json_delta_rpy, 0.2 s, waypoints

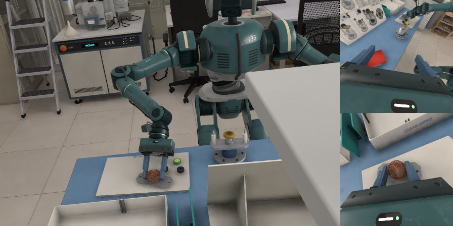R 630 -395 32, 77 -21 -59, -27 -96 -1, 46. L 464 206 205, 32 -83 -46, -94 -34 -4, 110. Camera 1476 -317 719, -88 0 -48, 6 99 -10

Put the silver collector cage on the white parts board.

{"right": {"position": {"x": 0.0, "y": 0.0, "z": -1.0}, "grip": 0.37}, "left": {"position": {"x": -0.3, "y": -0.1, "z": 0.3}}}
